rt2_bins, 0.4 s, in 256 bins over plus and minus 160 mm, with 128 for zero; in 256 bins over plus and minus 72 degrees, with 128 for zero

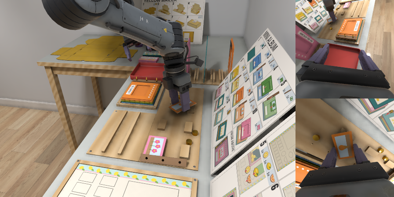R 320 -308 31, 12 -9 -99, 7 -99 10, 53. L 325 57 107, -14 -82 -55, -82 41 -40, 94. Base. Camera -50 -876 463, 34 79 -52, 90 -43 -5

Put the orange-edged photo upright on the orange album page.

0 120 148 177 131 127 95 117 128 128 128 128 128 128 0 128 128 128
